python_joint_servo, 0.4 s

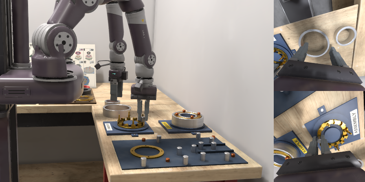R joints -30 33 28 100 0 19 -45, 379 -5 50, 0 0 -100, -97 26 0, 15. L joints 11 15 35 123 1 7 -36, 309 237 80, 0 0 -100, 41 91 0, 73. Torso joints 715. Base. Camera 108 -1194 390, 20 96 -19, 98 -19 4
right.servo_j([-0.523, 0.578, 0.486, 1.739, 0.002, 0.332, -0.787])
right.gripper.move(0.015)
left.servo_j([0.191, 0.255, 0.612, 2.148, 0.016, 0.128, -0.627])
left.gripper.move(0.073)
torso.move(0.715)
base.move(0.000, 0.000, 0.000)

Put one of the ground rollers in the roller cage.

right.servo_j([-0.523, 0.591, 0.492, 1.732, 0.002, 0.318, -0.787])
right.gripper.move(0.010)
